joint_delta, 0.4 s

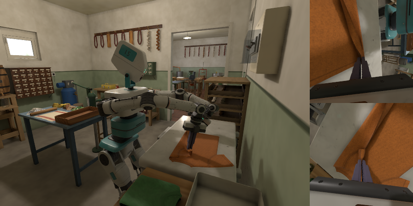R joints 105 -3 -125 47 -53 87 -83, 549 -57 888, -15 -10 -98, 82 54 -18, 4. L joints 95 17 -119 40 -51 113 -67, 473 231 879, -63 -3 -78, -78 -4 63, 5. Torso joints 302. Base. Camera 769 -909 1388, -46 85 -24, 88 48 -1

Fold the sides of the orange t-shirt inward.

R494497499494496499490502 L489484498468497515483502 B500500500
